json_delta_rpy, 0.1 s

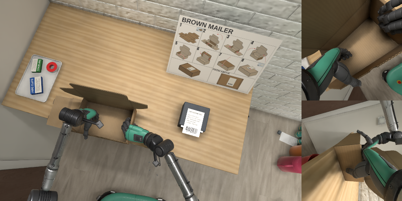R 630 47 889, 61 30 -73, -23 95 20, 10, tips 19 32 126, 20 59 123, 5 56 124, -13 55 120, -27 59 109. L 594 226 893, -49 5 -87, -87 11 49, 91, tips 15 8 123, 21 -98 125, 4 -99 125, -12 -98 121, -28 -98 106. Base. Camera 504 -62 1874, 25 4 -97, 15 -99 0

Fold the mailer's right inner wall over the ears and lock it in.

{"right": {"grip": 0.00, "thumb": {"thumb_x": 2.3, "thumb_y": 5.1, "thumb_z": -3.9}, "index": {"index_x": -0.1, "index_y": -2.9, "index_z": -1.6}, "middle": {"middle_x": -0.1, "middle_y": -1.1, "middle_z": -1.1}}, "left": {"position": {"x": -0.3, "y": 0.4, "z": 1.1}, "grip": 0.80, "thumb": {"thumb_x": -0.3, "thumb_y": -2.6, "thumb_z": 0.5}}}
